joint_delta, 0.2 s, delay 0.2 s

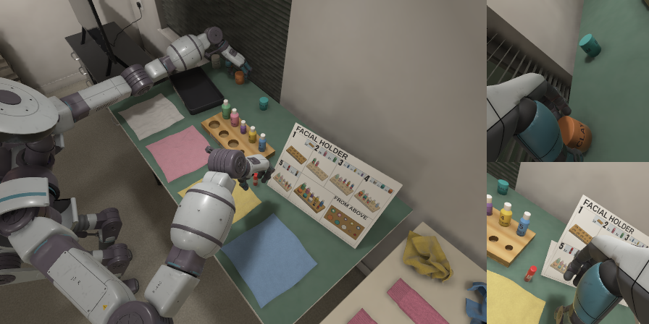R joints 135 65 -86 109 -103 69 -144, 772 -299 185, 0 0 -100, 98 20 0, 48, tips 21 24 153, 30 92 154, 6 92 155. L joints 111 29 -30 32 66 -72 -65, 1050 453 55, 19 10 -98, -66 75 -5, 62, tips 21 -16 153, 30 -101 155, 6 -97 155. Torso joints 279. Base. Camera 506 -806 1054, 25 55 -80, 91 -42 -1

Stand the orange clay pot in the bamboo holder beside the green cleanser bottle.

R500500500500500500500499t500500500i500500500m500500500 L500500500500500500500488t500494500i500508500m500507500
